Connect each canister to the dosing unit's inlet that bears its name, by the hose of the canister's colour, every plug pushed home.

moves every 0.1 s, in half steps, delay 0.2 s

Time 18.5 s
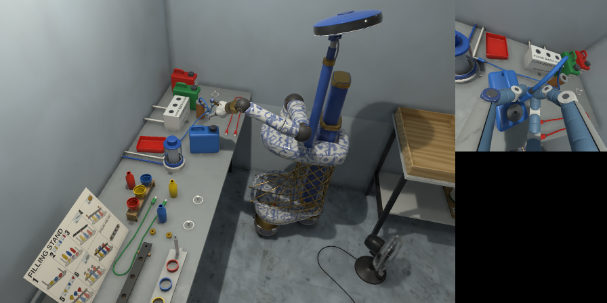C543 R487791638429551549554495584008t500484645i506508642m497510643e606784591

R497512499505498502500e499526498
Re502508499
hold
Rt500534476i469478467m530475465
Rt500529481i474480475m525477473
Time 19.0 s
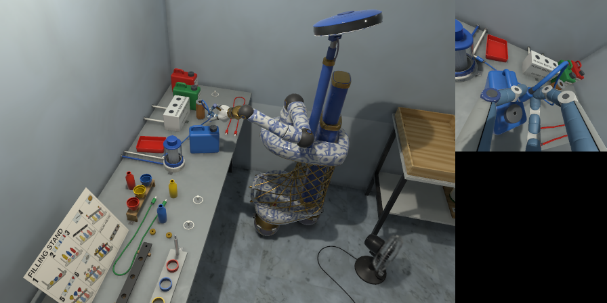C543 R486793637426547549552492585008t500484645i506508642m497510643e608790590

Rt500528483i475481477m524478475
Rt500529482
hold
hold
Re493518499
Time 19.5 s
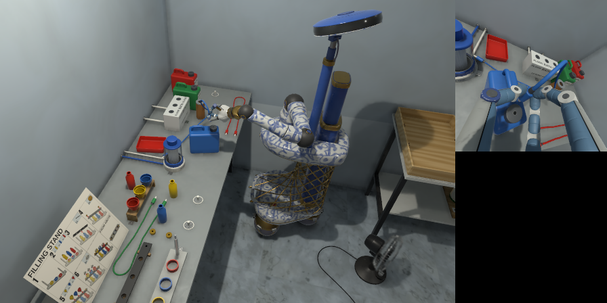C543 R486793637427547549552492585008t500484645i506508642m497510643e608790590

Re484542498
hold
Re473566503
R507504501498500501500
R514514503495502504500t500531480i473480474m526477472
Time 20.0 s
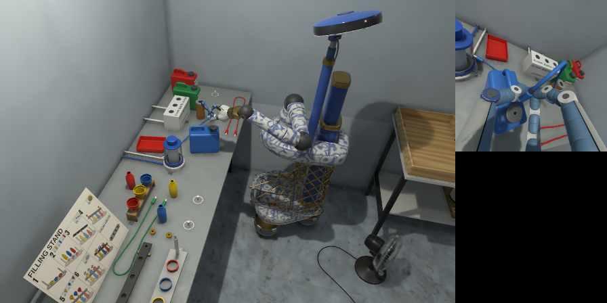C543 R486793637427547549552492585008t500484645i506508642m497510643e606795590

R524520505493502505500t500530481i473481475m525477473
R525528507493502505500t500529481i475481476m524478474e525534502
R519532505493502505500t500529482e513536505
R512530502e509532505
R507524501498502501500e504526505
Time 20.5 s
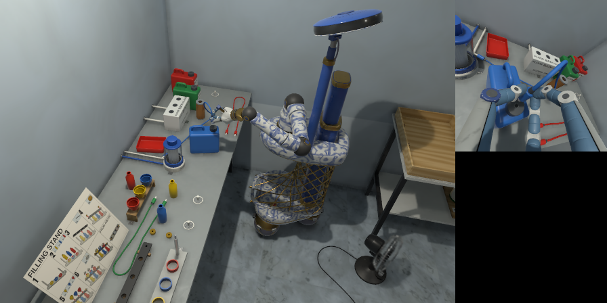C543 R491798638426546548553497585008t500484645i506508642m497510643e607806591

R503518501e498526505
R501514502e492524506
R500514500e490526507
R500514500
R500516500e505506502
